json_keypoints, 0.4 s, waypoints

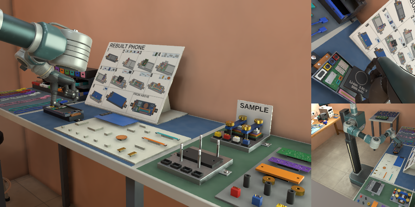R 532 106 46, 4 -23 -97, 100 1 4, 35, tips 15 13 113, 15 80 113, 6 45 62, -11 43 56, -22 42 51. Base. Camera -48 -876 332, 72 65 -25, 68 -74 1
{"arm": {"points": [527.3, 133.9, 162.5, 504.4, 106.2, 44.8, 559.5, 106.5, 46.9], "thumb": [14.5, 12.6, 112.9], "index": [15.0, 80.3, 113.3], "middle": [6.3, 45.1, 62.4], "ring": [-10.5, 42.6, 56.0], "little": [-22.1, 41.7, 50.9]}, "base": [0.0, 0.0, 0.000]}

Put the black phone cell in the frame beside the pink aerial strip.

{"arm": {"points": [527.0, 132.4, 161.0, 512.0, 105.2, 43.4, 551.8, 105.4, 45.1], "thumb": [15.7, 22.2, 110.9], "index": [16.1, 70.9, 111.2], "middle": [6.3, 44.3, 63.2], "ring": [-10.7, 42.9, 55.6], "little": [-21.7, 41.7, 50.9]}, "base": [0.1, 0.0, 0.000]}
